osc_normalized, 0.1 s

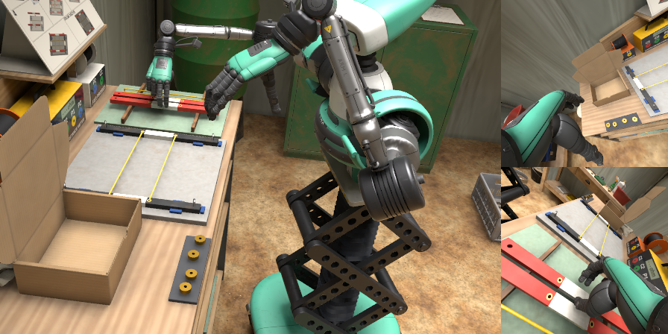R 520 -404 916, 1 0 -100, 22 97 0, 28, tips 15 25 125, 24 68 126, 6 69 126, -10 40 66, -21 39 60. L 413 323 1268, 0 0 -100, -100 0 0, 96, tips 15 12 123, 21 -106 124, 4 -106 125, -13 -107 122, -28 -104 102. Base. Camera 589 1151 1701, -20 -81 -55, -98 18 9

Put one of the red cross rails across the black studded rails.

[0.002, 0.009, -0.011, 0.000, 0.000, 0.000, 0.41, 0.000, 0.000, 0.000, 0.000, 0.000, 0.000, 0.000, 0.000, 0.000, 0.000, 0.000, 0.000, 0.000, 0.000, 0.000, 0.000, 0.000, 0.000, 0.000, 0.000, 0.000, -1.00, 0.000, 0.000, 0.000, 0.000, 0.000, 0.000, 0.000, 0.000, 0.000, 0.000, 0.000, 0.000, 0.000, 0.000, 0.000, 0.000, 0.000, 0.000]
